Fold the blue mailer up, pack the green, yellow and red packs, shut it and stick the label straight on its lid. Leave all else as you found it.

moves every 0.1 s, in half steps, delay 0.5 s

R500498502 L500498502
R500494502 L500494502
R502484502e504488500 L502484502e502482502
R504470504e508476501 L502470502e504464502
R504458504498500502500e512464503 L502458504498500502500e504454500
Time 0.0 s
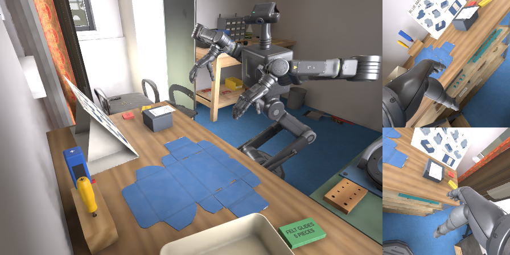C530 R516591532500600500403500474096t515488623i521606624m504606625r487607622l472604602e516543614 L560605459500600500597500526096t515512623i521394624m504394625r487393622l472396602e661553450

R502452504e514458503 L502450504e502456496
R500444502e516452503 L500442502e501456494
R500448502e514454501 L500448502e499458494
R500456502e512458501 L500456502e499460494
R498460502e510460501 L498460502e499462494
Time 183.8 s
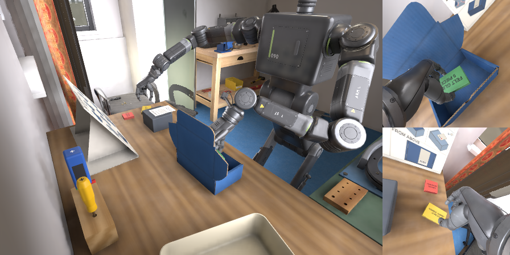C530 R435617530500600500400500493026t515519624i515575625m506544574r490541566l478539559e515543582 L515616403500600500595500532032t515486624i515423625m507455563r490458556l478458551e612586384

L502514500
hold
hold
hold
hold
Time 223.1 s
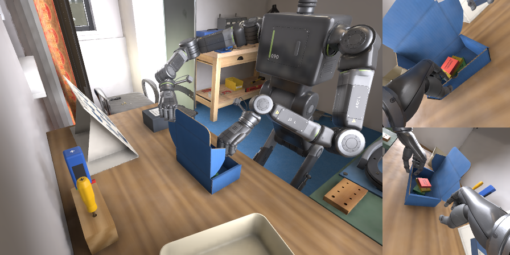C530 R481607439508596474515473405015t515526625i515568626m507544574r490540566l479539560e499554545 L531623408494600497589507545003t515466625i516439626m506456574r490460567l479461560e628602399

R512510475 Lt506459476i508535476m500500497l500500497
R524516480 Lt506456472i509540471m500500497r500500497l501500497
R526512482 Lm500500497r500500497l501500497
R526506482e500500498 Lt506458473m500500497r500500497
R521502486 Lm500500497r500500497l500500498
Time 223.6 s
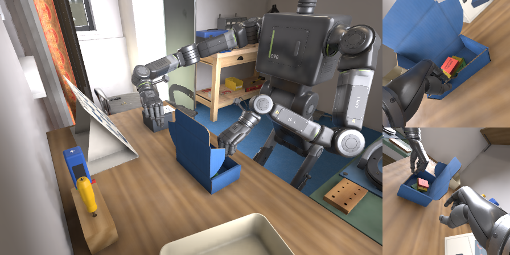C530 R468603433516594470543466416015t515526625i515567626m507544574r490540566l479539560e498557522 L531622408494600497589507545000t515461625i516447626m506456574r490460566l479461560e627602399

R511498493 Lt506460474m500500497r500500497l500500498
hold
Lm500500497r500499497l500499498
hold
Lt505460474i509541470m500500497
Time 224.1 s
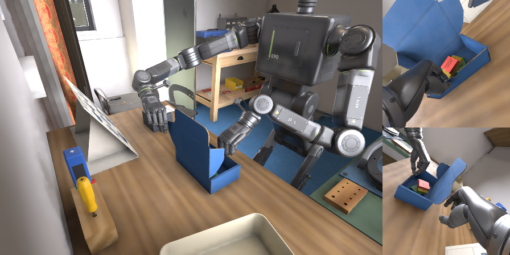C530 R472607427517594470545466417015t515526625i515567626m507544574r490540566l479539560e499558518 L531623408494600497589507545000t516457624i517446625m506456569r490460562l479461555e628602399

Lm500499498r500499499l500499499
R500496500
hold
Lm500500499r500499499l500499499
hold
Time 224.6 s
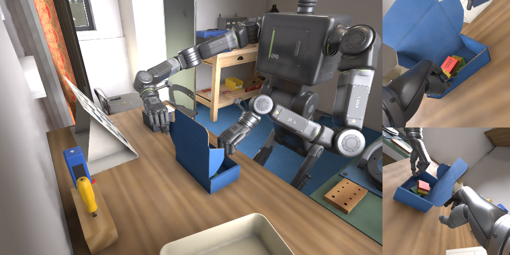C530 R474607426517594470545466417015t515526625i515567626m507544574r490540566l479539560e499558519 L531623408494600497589507545000t516457624i517446625m506456565r490459557l478460552e628602399

hold
L502502500
L502508500
R502498502 L502514500
L502518500
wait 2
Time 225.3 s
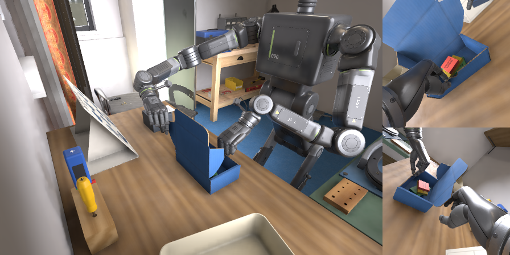C530 R473606426517594470545466417015t515526625i515567626m507544574r490540566l479539560e499558518 L531623408494600497589507545000t516457624i517446625m506455563r490458556l478458550e628602399

hold
R513496511513506507500
R528492522523514512500
R541492527519520508500 Lt506460473i509541471r499499500
R550498522508522503500
R553500509500524500500
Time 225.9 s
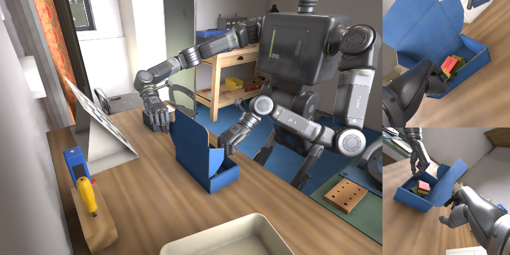C530 R474606427516594470545466417015t515526625i515567626m507544574r490540566l479539560e499558518 L531623408492600496589508545000t516456623i517446625m506455563r490458556l478458550e628602399

R556500497494524499500
R555500483492526497500
R551498469492526497500i500503500e497484510
R542496454492526499500
R529496445492526501500i500504500
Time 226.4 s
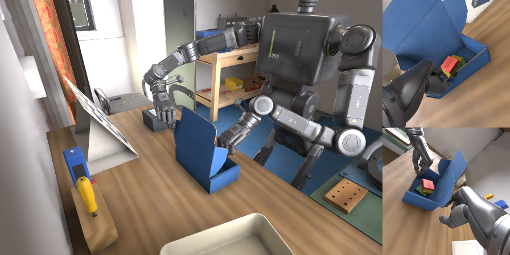C530 R481606432507598480535479409014t515526625i515567626m507544574r490540566l479539560e497554532 L531623408492600496589508545000t516456623i516446625m506455563r490457556l478458550e628602399

R515498442492526501500
R501498442492524501500
R489500445492524501500m499500501
R484504453492522501500
R503504490498508500500
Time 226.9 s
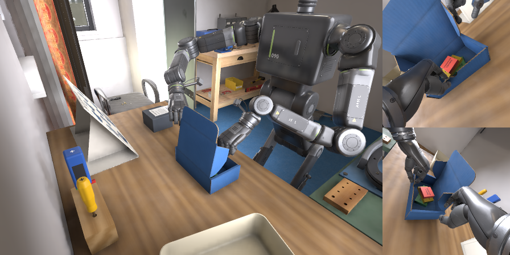C530 R493606427503596473512472405014t515526625i515566625m507544574r490540566l479539560e497551538 L530623408492600496589509545000t516456623i516445625m506455563r490457556l478458550e628602399

R528502526502494500500
R537498551504488500500
R538498561504486500500i500500501e496476551
R530494568504486500500i500499500 Lt506462475
R522494570506486499500
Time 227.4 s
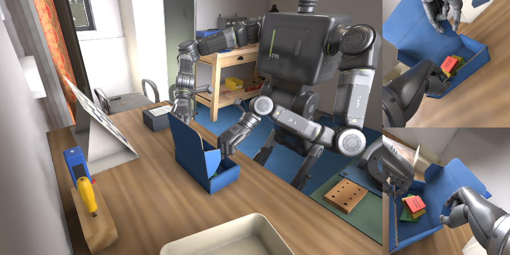C530 R493605414496594466491465407015t515526625i515568625m506544574r490540566l479539560e497555529 L531623408492600496589509545000t516455623i516445625m506455563r490457556l478458550e628602399

R512496547
R506498518
hold
hold
hold
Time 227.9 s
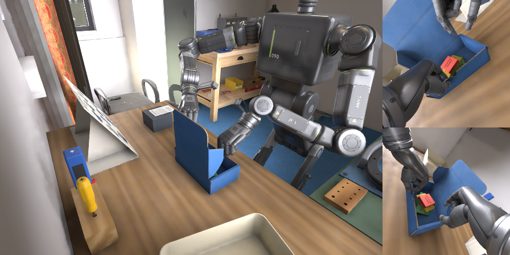C530 R502605426499595468500468405015t515526624i515569626m506544574r490540566l479539560e497552541 L531623408492600496589509545000t516455623i516445625m506455563r490457556l478458550e628602399

hold
R498500496
R496502496
hold
hold
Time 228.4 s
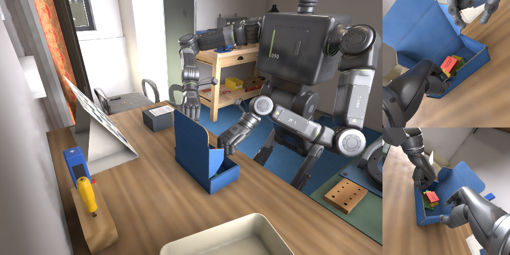C530 R503605432501595469503469405015t515526625i516567625m506544574r490540566l479539560e498549546 L530623408492600496589509545000t516455623i516445625m506455563r490457556l478458550e628602399

hold
R500454498500502500500t500505500i500496500
R500410498500504500500
R500390498500506500500t500505500i500496500
R502392496502508500500t500505500i500496500e492452503
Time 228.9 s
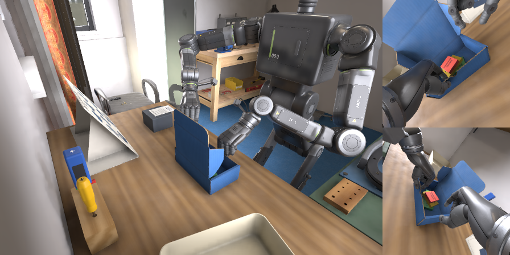C530 R503605432501595469503469405015t515526625i516567625m506544574r490540566l479539560e498549545 L530623408492600496589509545000t516455623i516445625m506455563r490457556l478458550e628602399

R497396486502514498500t500505500i500496500e491456489
R490404473502520498500t500505500i500496500e489460471
R482428457502528500500t500505500i500495500
R477456448502534500500t500505500i500495500
R477476440502538500500t500505500i501495500
